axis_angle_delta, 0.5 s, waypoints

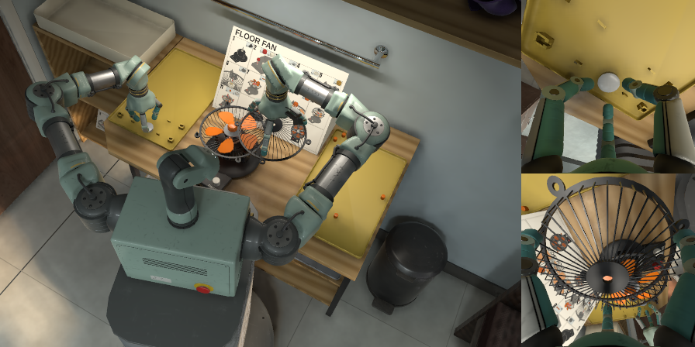R 465 -141 990, 0 -1 -100, -41 91 -1, 142, tips 0 -97 137, 84 48 137, -84 47 136. L 531 298 829, 0 0 -100, 76 -65 0, 47, tips 0 32 146, 27 -16 146, -27 -16 147. Base. Camera -461 -213 2167, 54 6 -84, 18 -98 5

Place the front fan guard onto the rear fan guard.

right position: 1.8 12.2 -0.2; rotation: 0.02 -0.01 1.00 24.9; thumb: 0.0 3.1 1.0; index: -3.9 -2.4 1.2; middle: 4.3 -2.5 1.2
left position: 0.0 0.1 0.0; gripper: 4.8; thumb: 0.0 0.0 0.0; index: 0.0 0.0 0.0; middle: 0.0 0.0 0.0
base: 0.0 0.0 0.0
